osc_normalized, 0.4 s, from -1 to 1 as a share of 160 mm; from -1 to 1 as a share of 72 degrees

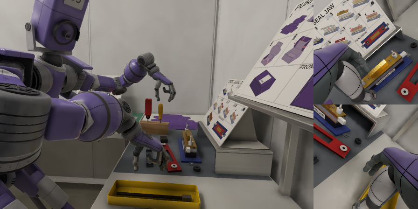R 468 -83 75, -2 8 -100, 97 26 0, 70, tips 15 4 125, 24 89 126, 6 89 126, -10 40 66. L 504 278 260, 0 0 -100, -99 17 0, 41, tips 15 -19 125, 24 -75 125, 6 -75 125, -10 -40 66. Base. Camera 524 -673 382, -6 99 -16, 100 6 2

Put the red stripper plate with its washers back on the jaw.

[0.000, 0.000, 0.000, 0.000, 0.000, 0.000, -0.45, 0.000, 0.000, 0.000, 0.000, 0.000, 0.000, 0.000, 0.000, 0.000, 0.000, 0.000, 0.000, 0.000, 0.000, 0.000, 0.000, 0.000, 0.000, 0.14, 0.000, 0.000, 0.000, 0.000, 0.000, 0.000, 0.000, 0.000, 0.000, 0.000, 0.000, 0.000, 0.118, 0.408, 0.001]
